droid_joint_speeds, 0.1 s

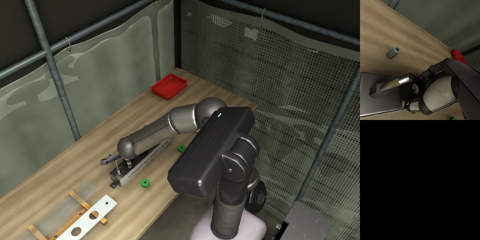R joints 156 2 25 110 -64 -50 106, 497 -90 63, 0 0 -100, 75 -66 0, 24, tips 14 13 105, 13 63 105, 5 36 61, -8 34 54. Torso joints 648. Base. Camera -95 355 977, 44 -55 -71, -79 -62 -1

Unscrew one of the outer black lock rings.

[-0.05, 0.95, -0.04, 0.20, -0.58, 0.80, -1.82, 0.89, 0.003, 0.023, 0.000, -0.003, -0.021, -0.003, 0.000, 0.001, -0.016, 0.000, 0.000, 0.000, -0.004, 0.000, 0.000, 0.00]
